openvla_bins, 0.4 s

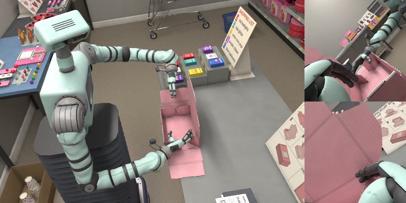R 131 146 1315, 19 -59 78, 96 -6 -28, 81, tips 12 -5 103, 18 90 104, 3 89 106. L 107 -40 1458, 13 95 28, 0 -29 96, 55, tips 13 -6 104, 18 -73 105, 3 -73 106. Base. Camera 1832, -12 -77 -63

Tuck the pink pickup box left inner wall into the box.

128 128 128 128 128 128 255 128 128 128 128 128 128 128 129 128 133 162 117 134 128 128 171 128 128 128 128 128 128 128 128 128 128 128 128
